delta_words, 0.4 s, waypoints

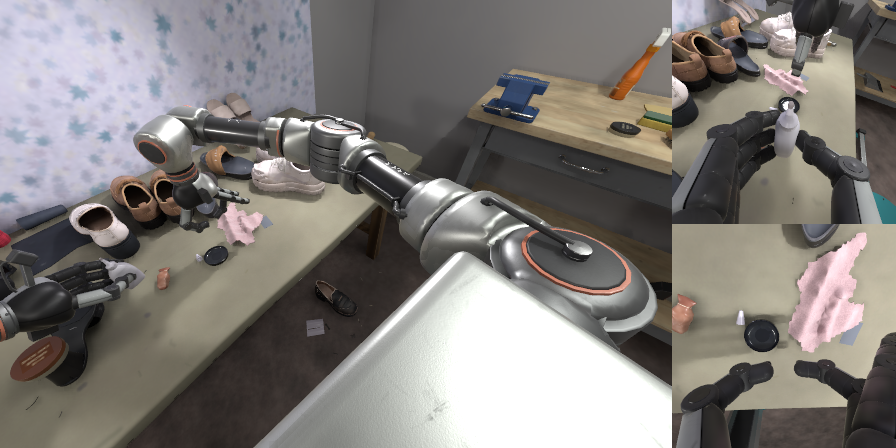R -321 484 457, 4 100 4, 57 -5 82, 20, tips 0 -20 129, 23 101 131, 0 18 130, -23 99 132. L -432 443 269, 36 51 78, 93 -10 -36, 16, tips 0 19 144, 23 -12 146, 0 -14 146, -23 -14 146. Base. Camera 594, 0 73 68, 100 0 0

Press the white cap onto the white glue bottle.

R left 65 down 47 near 31 ccw 1 open 1t500500500i500501499m500500500r500503497 L right 12 up 8 near 45 tipright 2 close 15t500477490i500512495m500514494r500512495 B500500500
